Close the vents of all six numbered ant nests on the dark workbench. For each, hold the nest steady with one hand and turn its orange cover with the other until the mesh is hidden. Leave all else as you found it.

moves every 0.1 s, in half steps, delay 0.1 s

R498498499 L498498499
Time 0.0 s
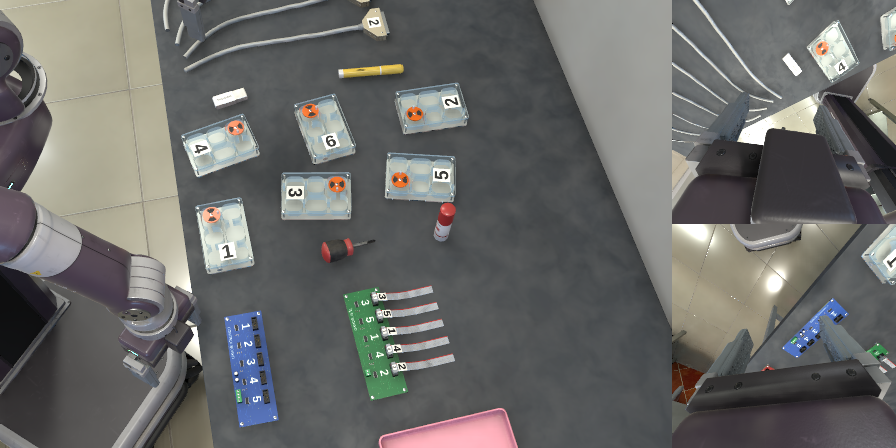C563 R442772337499600500550500587094e402658335 L451752473499600500451499413094e422637447

R505488512498496495500 L506494490500504500500
R515472534495488488500 L519486474501512498484
R528462557491484483500 L533482457501516498500
R539460574492484482500 L543482444500516500472
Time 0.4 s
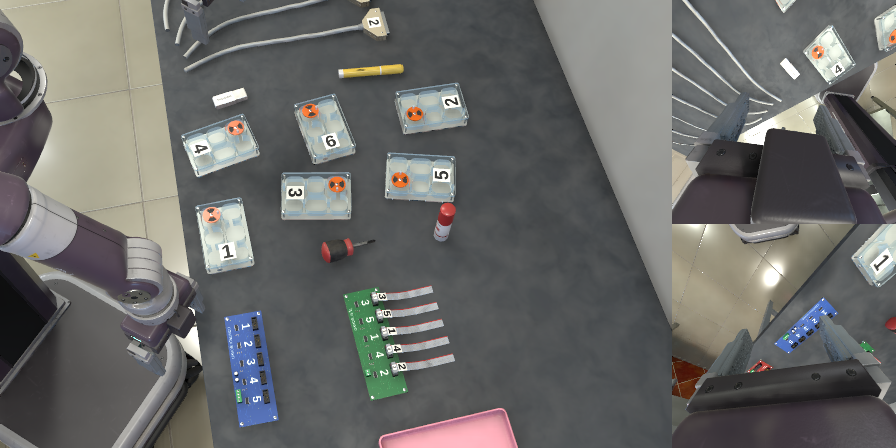C563 R445769342505600497545500589094e401656337 L455751470500600500446500416094e423636445

R546462585493484480500 L552486435500516500500
R549468589494484483500 L556488433498516499461
R549472589495484484500 L557492431498516499500
R549474589495484484500 L555494430498514499488
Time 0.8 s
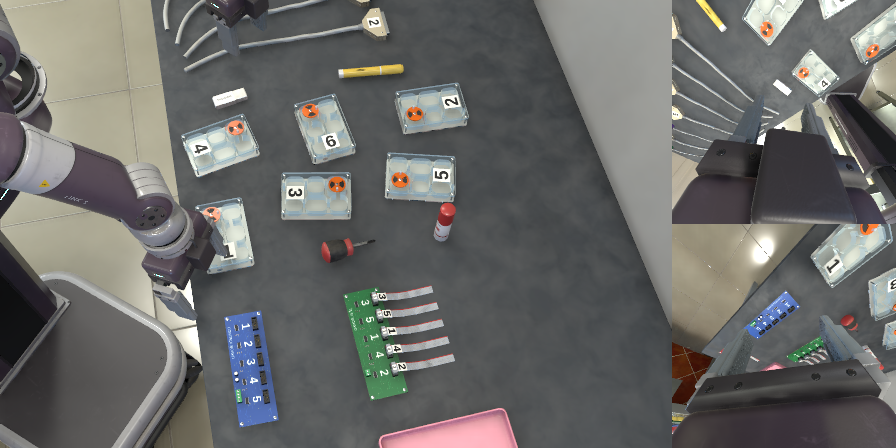C563 R455762360519598493534500594094e398654349 L467748456499600501436500423055e428635437

R548478591495486484500 L556496428498514499500
R548480591496486482500 L556498428498514499489
R550480592496486482500 L558500429499514497500
R550482592498484483500 L558502429498514499488
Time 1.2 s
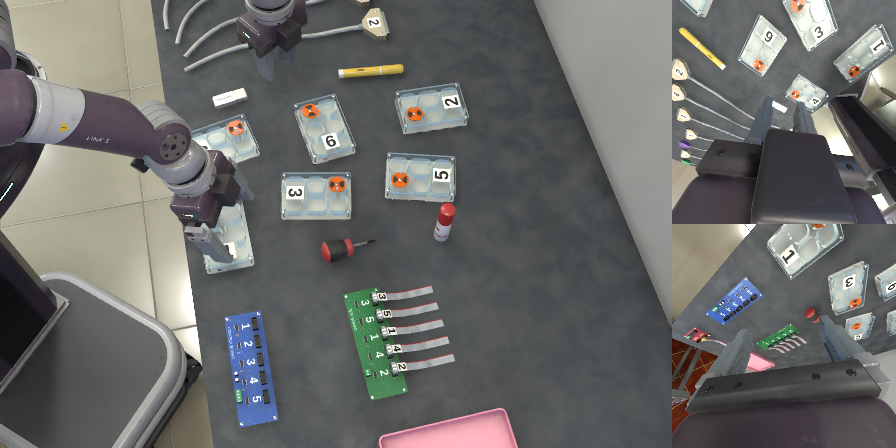C563 R466757380531595492523500597094e398658360 L480748442499600501428500430032e434638429

R550486592498484483500 L559504427498516499500
R551486593497484480500 L559506427498516499500
R549488589498484478500 L555510430498516499500
R544490584499482477500 L552512435499518497500
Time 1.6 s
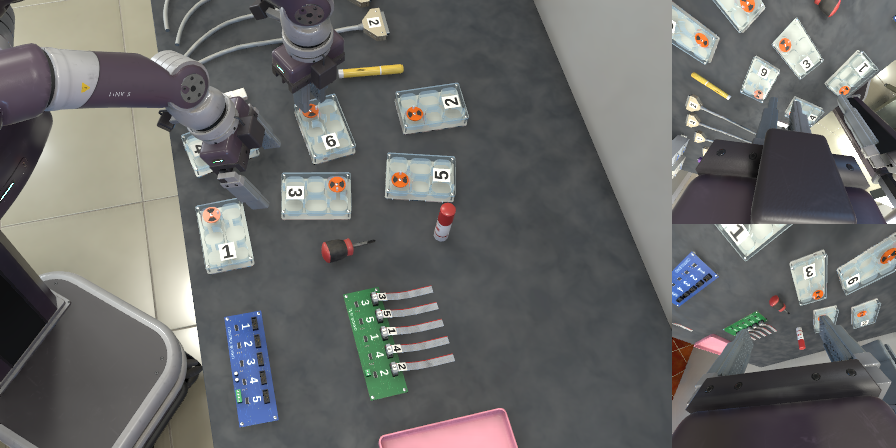C563 R477754400544590494512501599094e400668370 L493750427499600501421500439020e442643421

R537494569500482479500 L542514446499518497500
R527496550501484482500 L530514459498514499500
R516496529502488485500 L519510474498510499500
R505498512 L506504490
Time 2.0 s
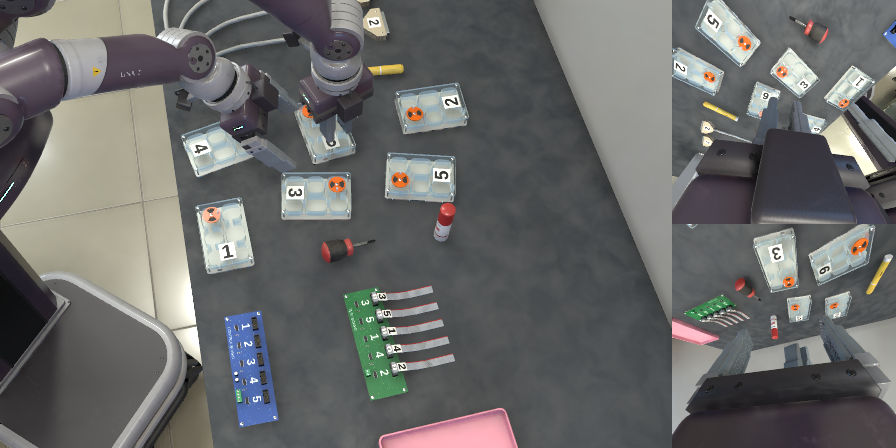C563 R485753414556583500500500600094e400678376 L502753417499600500414499448020e448649415

R499498502
hold
hold
hold
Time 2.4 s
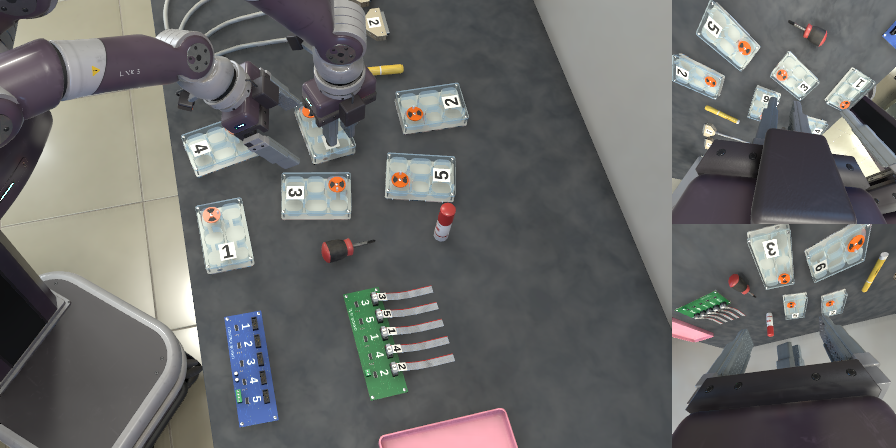C563 R485753415557582501499500600094e400679377 L502753416500600500414500449020e449650414

hold
R495496497 L496496500
L494496499
hold
hold
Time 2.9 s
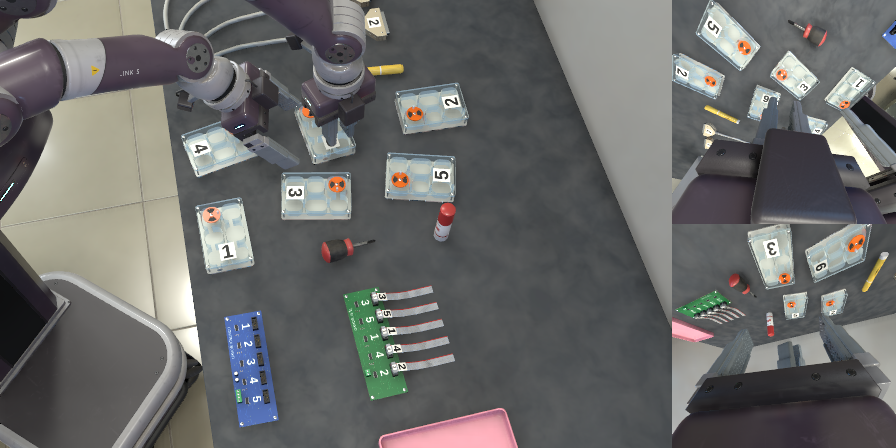C563 R485753415557582501499500600094e400678377 L502753416500600500414500449020e449650415

R497498498 L498498499
R497500498
R497506498e502512501 L498506499e502508501
R497518498e502524501 L496518500e502522501
R497530498e502536501 L496530500e502534501
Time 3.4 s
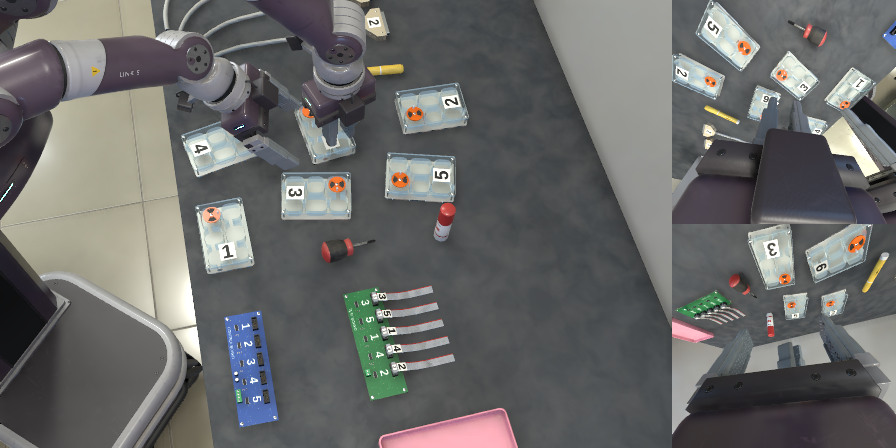C563 R485754415557582501499500600094e400679377 L502754416500600500414500449020e449650414

R497542498e502546501 L498540499e503542502
R498546499e503548504 L498546499e504546500
R498542499e501546503 L498542499e502544501
R496536500e499542502 L498536499e500540500
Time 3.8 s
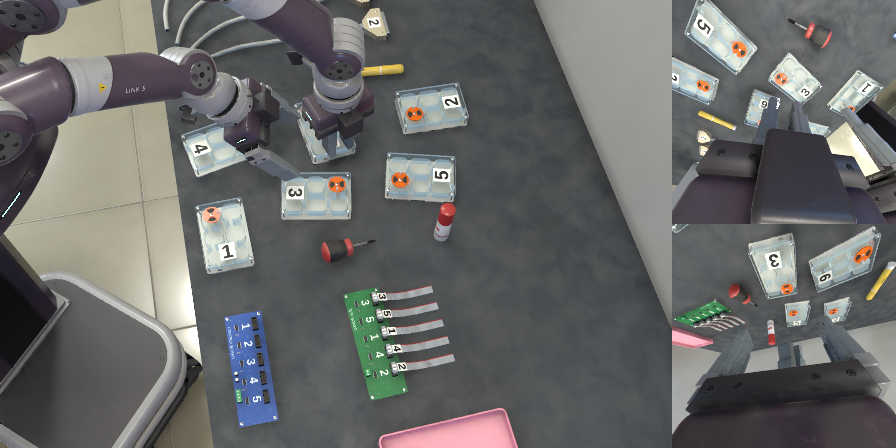C563 R485763415557582501499500600094e400687377 L502763416499600500414500449020e450659414

R496534500e499542502 L496536500e502540501
R496534500e502542501 L496534500e502538501
R497534498e502540501 L498532499e502538501
R497532498e502538501 L498532499e500538500
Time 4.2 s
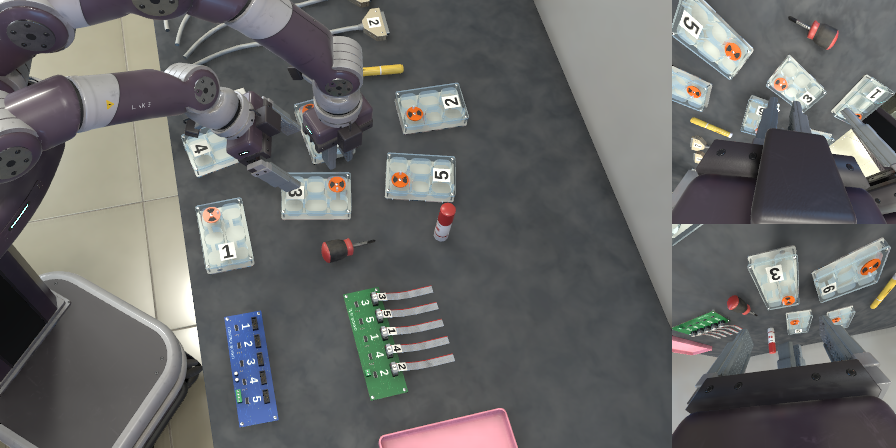C563 R485771415557582501499500600094e400696377 L502772416500600500414500449020e450667415

R498534499e502540501 L498534499e499540502
R498536499e502544501 L498538499e502542501
R497538498e502544501 L497538501e502540501
R497532498e502538501 L497532501e499536502
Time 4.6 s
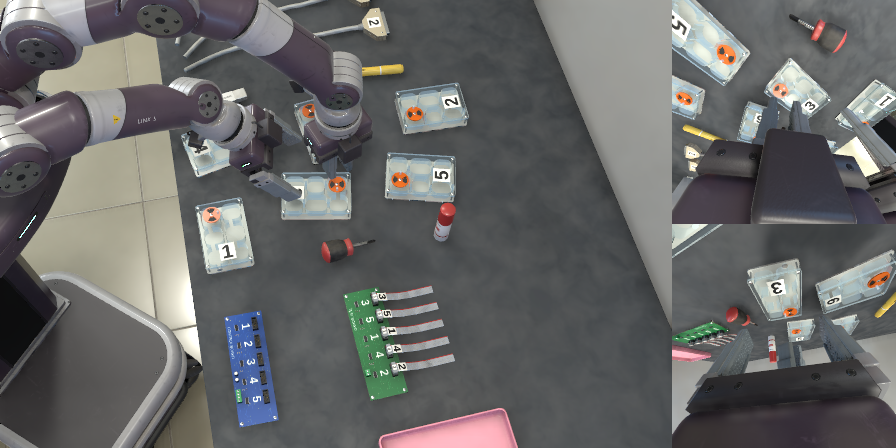C563 R485780415557582501499500600094e400704377 L502780416500600500414500449020e450676414

R496534500e501540503 L497532498e499536502
R496532500e501540503 L497532498e500538500
R497528498e500536500 L498528499e499536502
R498518499e500528500 L498518499e497528501
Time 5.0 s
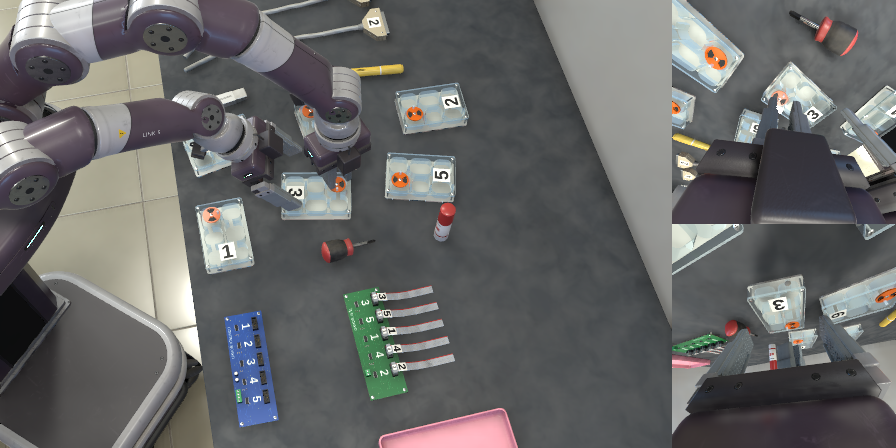C563 R485788415557582501499500600094e400712377 L502788416500600500414500449020e450683414

R498508499
hold
hold
hold
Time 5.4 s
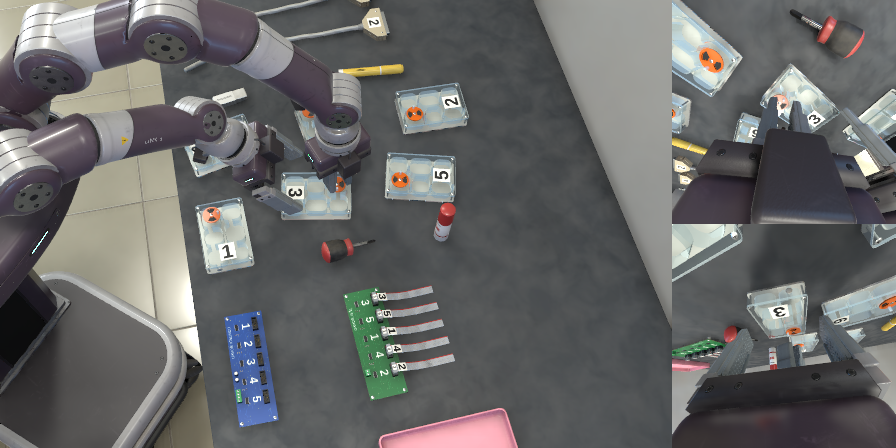C563 R485790415557582501499500600094e400715377 L502790416500600500414500449020e449687414

L497500501
R497504498 L497504501
R497526496498500499500 L497518501
R498546495 L497532501
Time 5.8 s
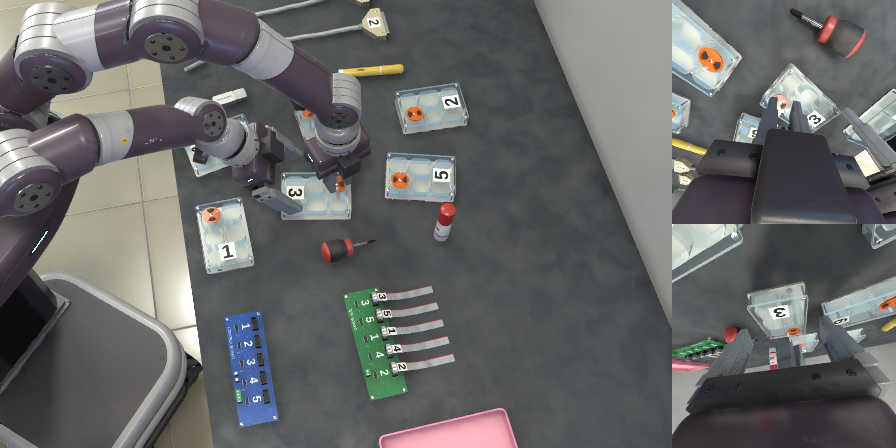C563 R485791415557582501499500600094e400715377 L502791416500600500414500449020e449687415

R497542496500502500500 L498528499
R497526498 L498516499
hold
hold
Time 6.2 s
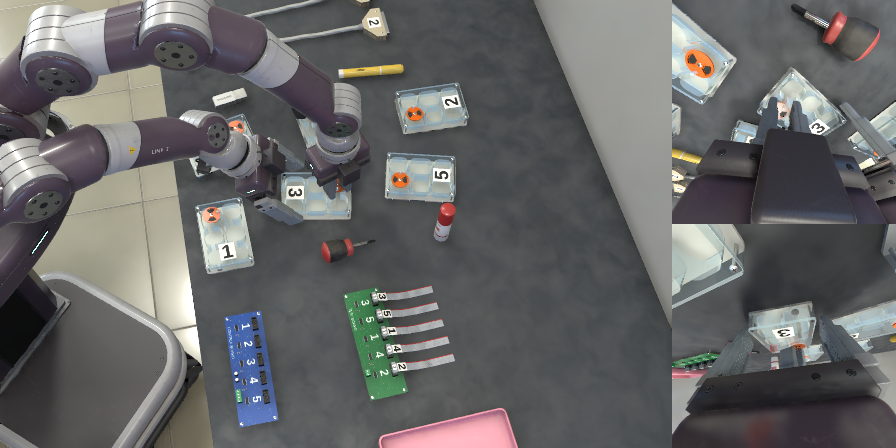C563 R485799414557582500500500600094e401722377 L502796416499600500414499449020e451690415

hold
R498498499500500500478 L498498499500500500487
hold
hold
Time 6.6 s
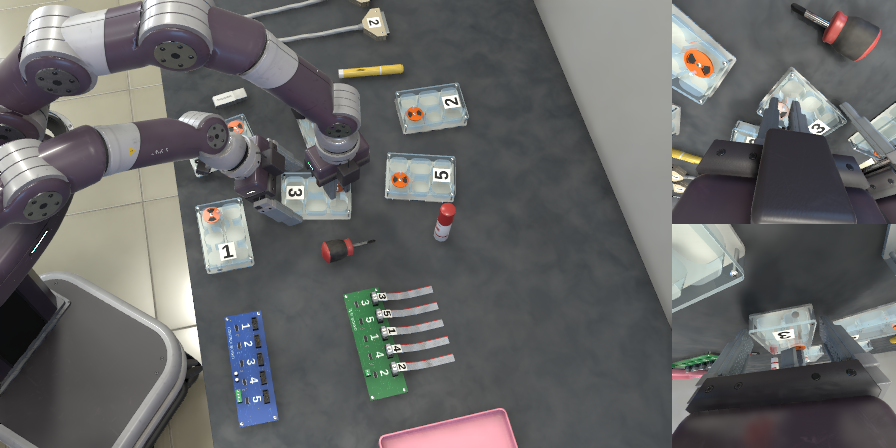C563 R485799414557582500500500600094e401722377 L502796416500600500414500449004e451691415

hold
L498498499
R497498498500500500491 L503498502
L510498503
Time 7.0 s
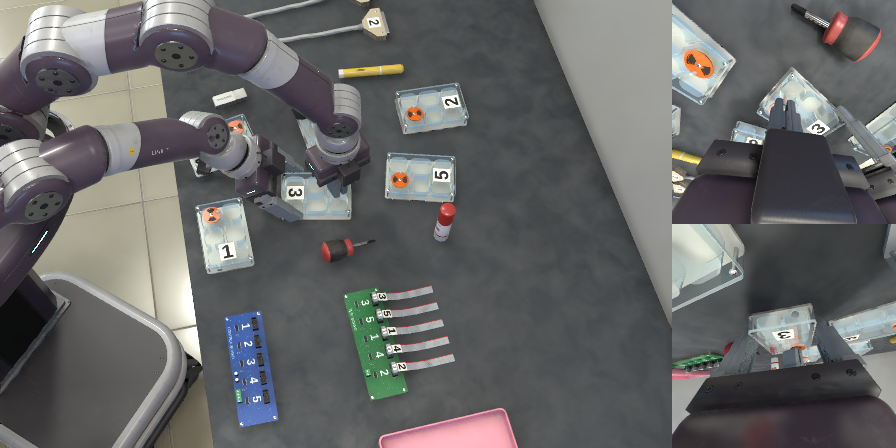C563 R485799414557582500500500600079e401722377 L502797416499600500414499449004e451691415

L511498509
L509498512
L506498515
L501498514
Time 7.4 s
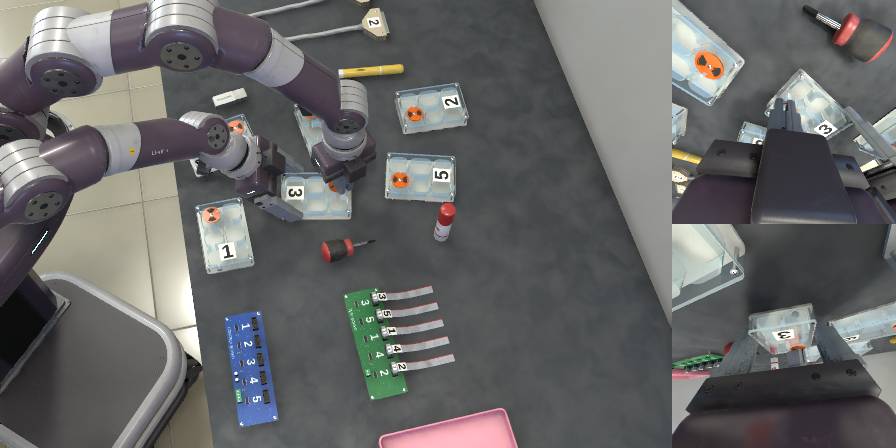C563 R485799414557582500500500600079e401722377 L505797418499600500414499449004e453692416

L500498509
L500498504501500498520
L497498501
R495498497500502500515 L497498498
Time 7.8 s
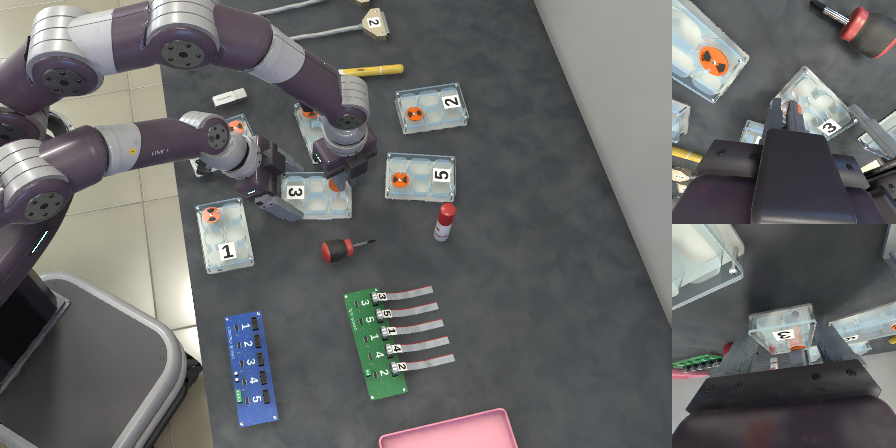C563 R485799414557582500499500600079e401722377 L505797420500600500414500449023e453693417

hold
hold
hold
R498498499
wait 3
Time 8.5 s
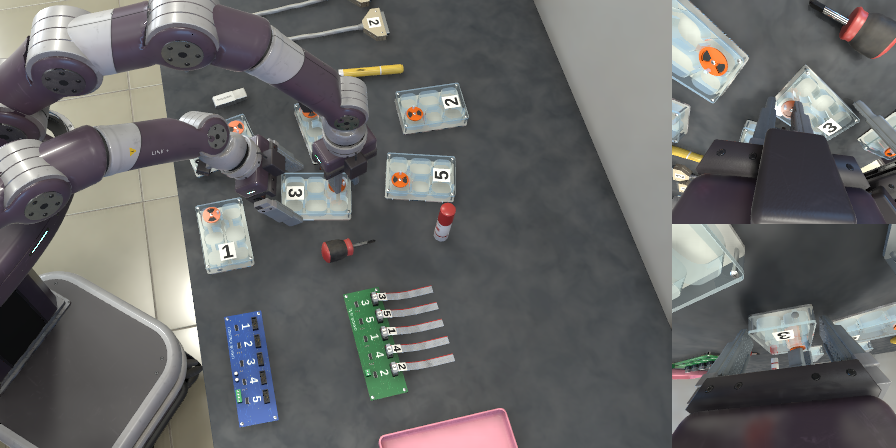C563 R485799414557582500500500600094e401722377 L505797419500600500414500449024e453692416

hold
hold
R496496500
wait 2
R498494499 L497494501
R498476499 L497482501
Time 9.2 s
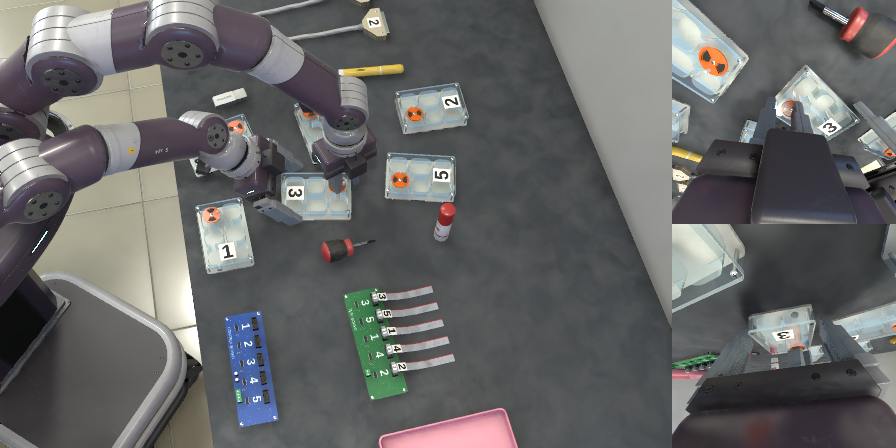C563 R485799414557582500500500600094e401722377 L505797420500600500414500449024e453692416

R493460496500502500500 L496470500498502499500
R477462480500512504500 L493470505495510497500
R461472462501526507500 L487476511491516495500
R452480450500532512500 L482480513490520494500
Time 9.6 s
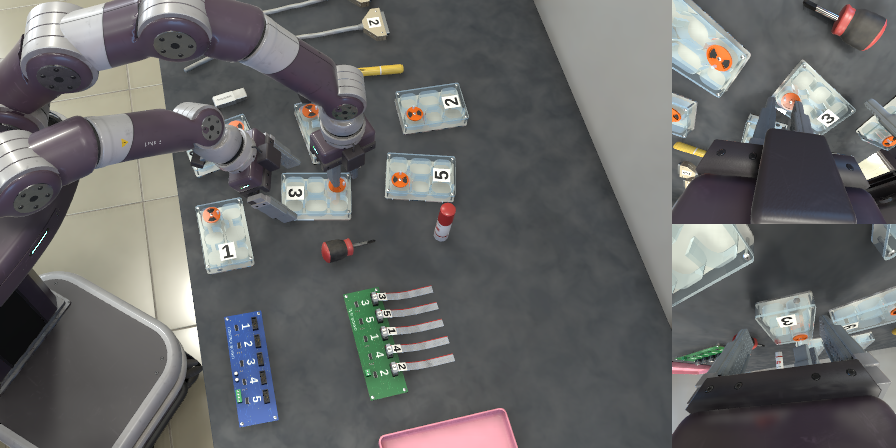C563 R482793411555583496506500600094e399716377 L504792420501600497411500454024e451689417

R449484448501532514500 L475482509489522496500
R449486448503534515500 L469484503489520496500
R449488448505534516500 L462486499489520496500
R449490451506532517500 L456486496489520496500
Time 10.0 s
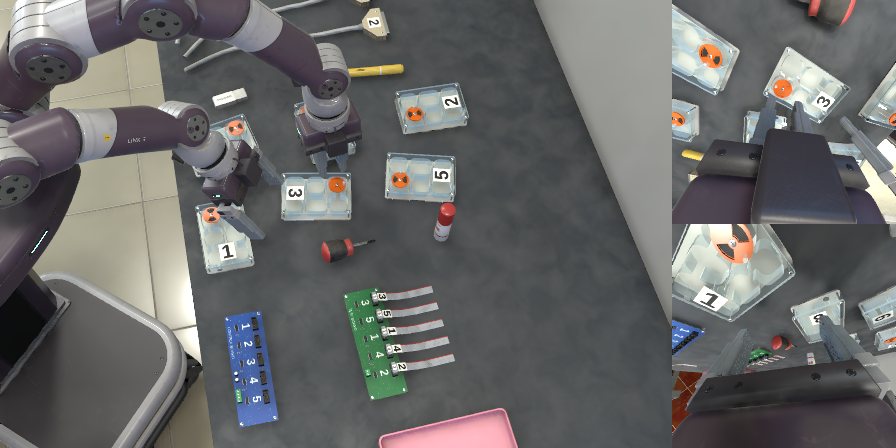C563 R472790401545588486530500595094e396706374 L498789422504599488405500468024e446684421

R452492455506532517500 L455488495488518498497
R456492459508532518500 L450490491488518498500
R460494464510530519500 L449492490489518499500
R464496466512530520500 L450494488489516499500
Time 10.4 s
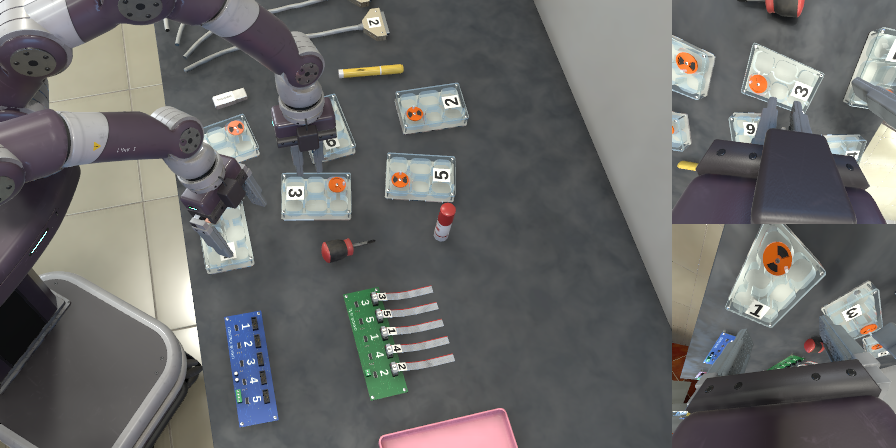C563 R463788392530594482551500586094e395699370 L489787420505598479402501481021e440679423

R466496470513530518500 L449496485488516500500
R472496475514528517500 L447496484488516500500
R477498480515526518500 L448496482490516501500
R481500485517528519500 L448498482490516501500
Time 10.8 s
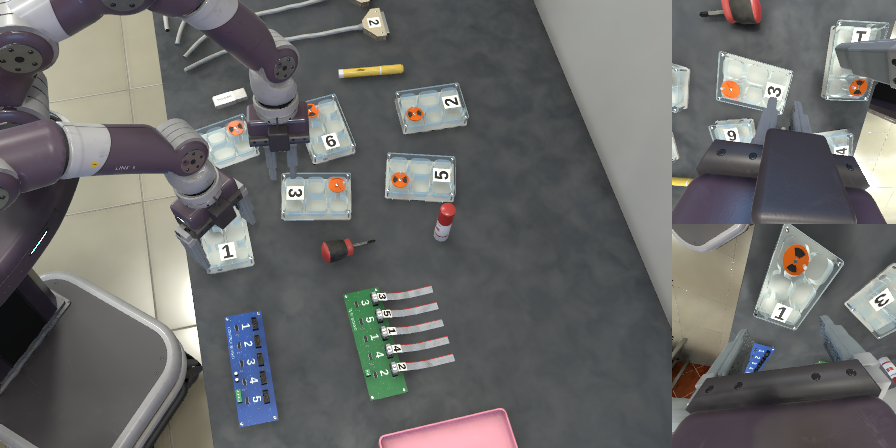C563 R457787386514598487568500573094e396695365 L478786417502596471400500493021e436676424

R485502489518526517500 L451500482491516500500
R488502493519526515500 L452500480490514501500
R491502495520526513500 L453500481490514501500
R496502500522524514500 L454502479490514501500
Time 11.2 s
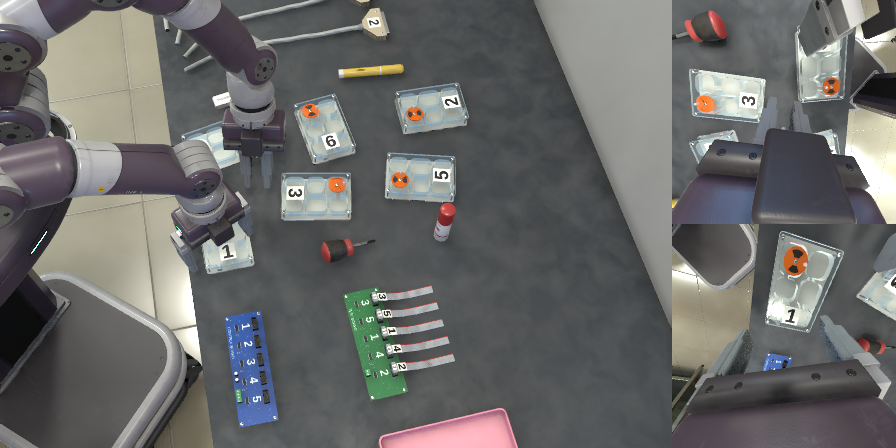C563 R454788384501600499581500558094e399695360 L468786413498593464400500505021e432674425

R497504501523524513500 L454502479490514501500
R501504503524524511500 L459502479490512501500
R502506505524524511500 L462504479490512501500
R504506509525524509500e518508480 L463506480492512502500e498504499
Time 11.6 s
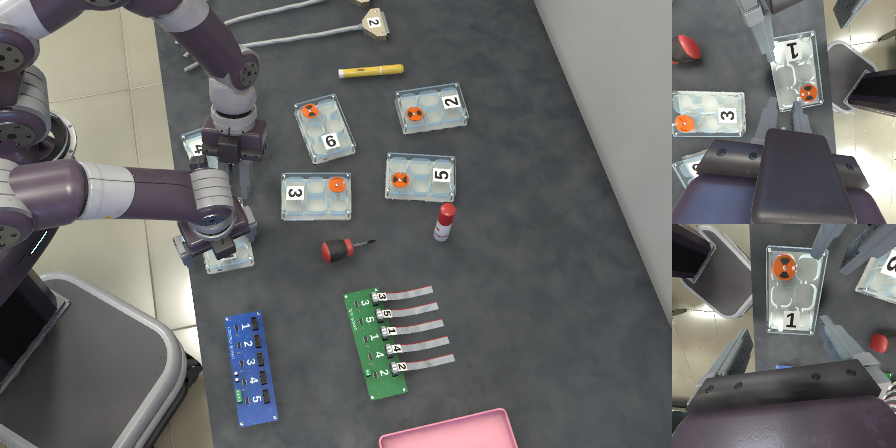C563 R455789384492598516591500542094e402697355 L459787408494590458401500514021e430674425

R506506510526522507500 L466506479492512502500
R507506513527522508500 L468506480492512502500
R507506513526522507500 L472506480492512502500
R503504506517514503500 L484502489
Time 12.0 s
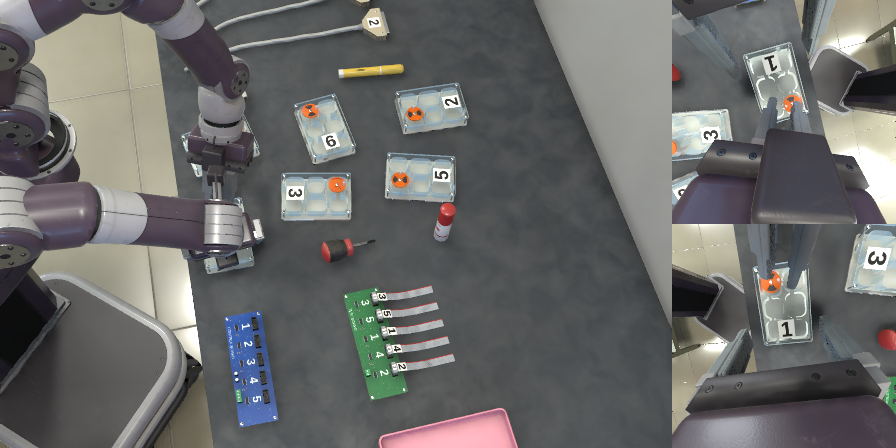C563 R456791387490593536597501526094e405699351 L452789404489587453403500523021e430675424

R499500502 L493498496497502501500
hold
hold
R497522498 L496514495
